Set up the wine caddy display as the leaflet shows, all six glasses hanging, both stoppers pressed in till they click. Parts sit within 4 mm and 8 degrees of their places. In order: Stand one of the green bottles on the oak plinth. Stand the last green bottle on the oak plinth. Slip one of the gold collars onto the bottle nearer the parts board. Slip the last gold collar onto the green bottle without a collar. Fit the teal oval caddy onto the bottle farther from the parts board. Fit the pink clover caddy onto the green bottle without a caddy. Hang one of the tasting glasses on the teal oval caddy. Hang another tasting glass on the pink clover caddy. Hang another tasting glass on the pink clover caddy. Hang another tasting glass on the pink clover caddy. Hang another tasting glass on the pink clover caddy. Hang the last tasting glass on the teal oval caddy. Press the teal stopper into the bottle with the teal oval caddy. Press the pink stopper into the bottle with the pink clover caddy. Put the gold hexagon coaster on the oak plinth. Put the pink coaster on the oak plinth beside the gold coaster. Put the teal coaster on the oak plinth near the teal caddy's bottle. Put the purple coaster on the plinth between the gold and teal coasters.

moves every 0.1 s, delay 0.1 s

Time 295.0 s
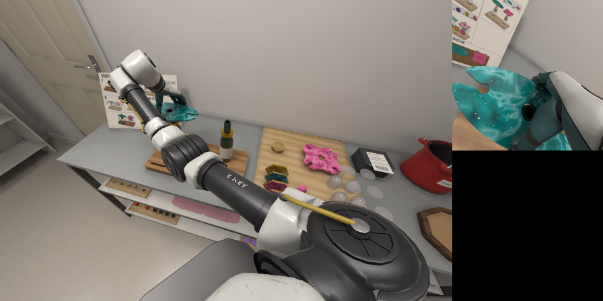C547 R444596394497599490534510593096t516477617i521610622m504604625r487606621l472607600e478575312 E465545

R500518498
R500517499
R500515498
R500510498500499500500
R500505498
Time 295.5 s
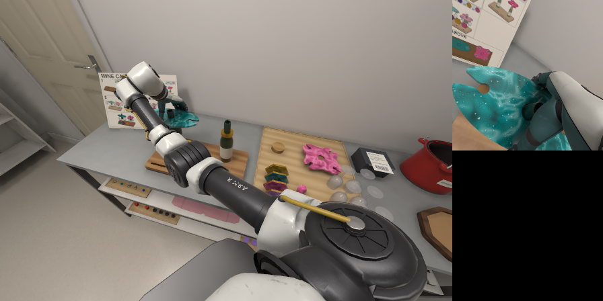C547 R444605394496599490534511594096t516477617i521610622m504604625r487606621l472607600e479580311 E465545

hold
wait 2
Rt500504502i500496502r500496501
Rt499500500i500500501m500499500r500500501
Rt500498499i500502499m500502500r500502500l500502498
Rt505496497i500503497m500505498r500504499l500504497
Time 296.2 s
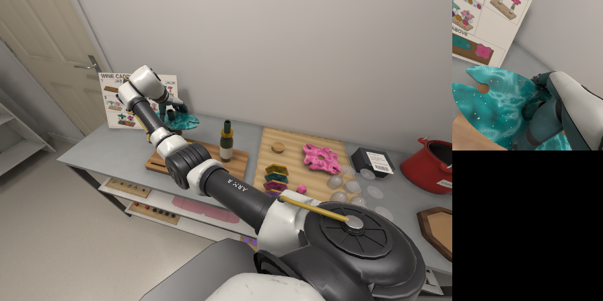C547 R444607394496599490533511594096t516476617i521613621m504604625r487607621l472607600e479581311 E465545

Rt500493495i500505495m500512494r500510494l500510492
Rt497493494i500509493m500515491r500515490l500508494
Rt496499499i500506496r500511492l499506495
Rt499503501l499503498
Rt500504502
